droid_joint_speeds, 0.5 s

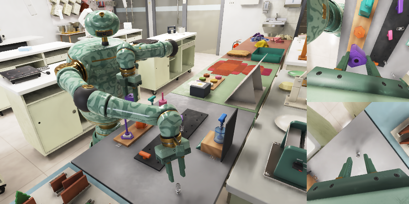R joints 103 26 -104 53 110 -84 -100, 706 -287 81, 24 -13 -96, -45 -89 1, 35. L joints 114 -6 -83 97 142 -116 55, 351 -104 212, 0 1 -100, 100 4 0, 46. Torso joints 249. Base. Camera 943 -707 616, -54 71 -46, 81 59 -5

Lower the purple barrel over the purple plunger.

[-0.06, -0.03, 0.03, -0.10, -0.03, 0.06, -0.09, 0.68, -0.09, -0.27, -0.06, -0.30, -0.14, 0.04, -0.12, 0.66, 0.000, 0.000, 0.000, 0.000]
